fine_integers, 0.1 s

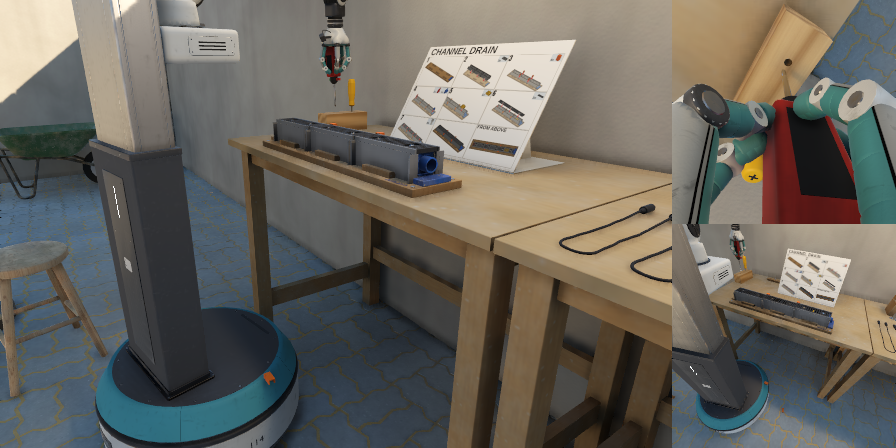R 737 141 1080, 5 6 -100, 57 82 8, 40, tips 0 -21 144, 26 -11 145, 26 24 148, -11 26 145, -14 -11 141. Base. Camera -493 -1157 1100, 65 68 -34, 72 -69 -1
73692,14133,107983,9380,29630,1069,4018,0,-2117,14381,2557,-1106,14539,2571,2363,14815,-1104,2593,14506,-1354,-1114,14060,0,0,0

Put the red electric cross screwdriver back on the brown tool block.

73671,14120,108075,9382,29636,1081,2496,-100,-551,13420,-385,-319,12787,220,-734,12698,284,401,13136,-212,620,12978,-2,9,0
